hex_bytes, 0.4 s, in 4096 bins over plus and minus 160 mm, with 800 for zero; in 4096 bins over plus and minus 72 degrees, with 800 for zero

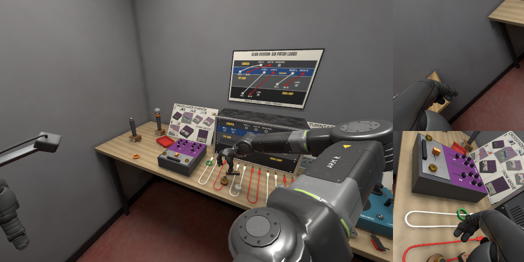R 152 488 578, 0 100 -1, -48 1 88, 55, tips 15 11 124, 23 82 125, 6 81 125, -10 40 66, -21 39 60. L -351 283 170, 0 100 0, 83 0 -55, 96, tips 15 12 123, 21 -106 124, 4 -106 125, -13 -107 122, -28 -104 102. Base. Head -57 25. Camera 601, 0 43 90, 100 -1 0

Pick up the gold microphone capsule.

78C8208FF8008078276DB800800800800800800800800800800800800800800800800800800800800800000800800800800800800800800800800800800800800800800800800800800
